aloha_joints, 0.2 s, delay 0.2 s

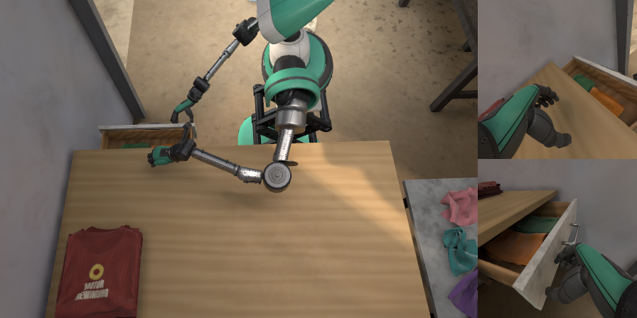R joints 35 23 -61 87 21 -32 72, 501 73 711, -2 64 -76, 100 4 0, 51, tips 15 14 125, 21 80 125, 4 80 125, -13 80 122, -28 82 110. L joints 46 76 -43 107 71 -50 20, 535 330 906, 4 -9 -100, -98 18 -6, 72, tips 15 -3 124, 21 -91 125, 4 -91 125, -12 -91 122, -28 -92 108. Torso joints 238. Base. Camera 263 896 2176, -2 -40 -92, -100 4 0
[0.805, 1.334, -0.750, 1.870, 1.231, -0.873, 0.354, 0.75, 0.015, -0.003, 0.124, 0.021, -0.091, 0.125, 0.004, -0.091, 0.125, -0.012, -0.091, 0.122, -0.028, -0.092, 0.108, 0.613, 0.402, -1.067, 1.517, 0.363, -0.551, 1.265, 0.53, 0.015, 0.014, 0.125, 0.021, 0.080, 0.125, 0.004, 0.080, 0.125, -0.013, 0.080, 0.122, -0.028, 0.082, 0.110, 0.238, 0.000, 0.000, 0.000]

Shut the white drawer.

[0.804, 1.335, -0.750, 1.868, 1.234, -0.870, 0.351, 0.76, 0.015, -0.004, 0.124, 0.021, -0.090, 0.125, 0.004, -0.090, 0.125, -0.012, -0.091, 0.122, -0.028, -0.093, 0.108, 0.616, 0.265, -1.063, 1.435, 0.286, -0.576, 1.276, 0.55, 0.015, 0.014, 0.125, 0.023, 0.084, 0.126, 0.004, 0.080, 0.125, -0.013, 0.080, 0.122, -0.028, 0.081, 0.110, 0.238, 0.000, 0.000, 0.000]
